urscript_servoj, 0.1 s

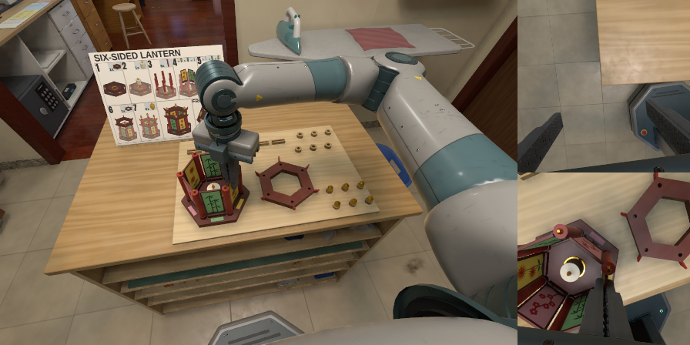R joints 85 23 -83 119 -92 96 -50, 481 -39 119, 0 0 -100, -57 -82 0, 3. L joints -10 113 14 127 110 -80 40, 409 443 229, 0 0 -100, 0 -100 0, 128. Torso joints 659. Base. Head -14 50. Camera 129 -17 579, 62 -16 -77, -25 -97 0
servoj([1.4811, 0.4006, -1.4515, 2.0715, -1.6057, 1.6820, -0.8762]) # right
rq_move(249) # right
servoj([-0.1677, 1.9650, 0.2468, 2.2167, 1.9217, -1.3888, 0.6971]) # left
rq_move(0) # left
set_torso([0.659])
set_base([0.000, 0.000, 0.0000])
set_head([-0.2495, 0.8786])

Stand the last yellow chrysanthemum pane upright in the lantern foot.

servoj([1.4783, 0.3999, -1.4561, 2.0732, -1.6159, 1.6806, -0.8757]) # right
rq_move(255) # right
servoj([-0.1692, 1.9660, 0.2475, 2.2160, 1.9220, -1.3880, 0.6969]) # left
set_base([0.000, 0.000, 0.0003])
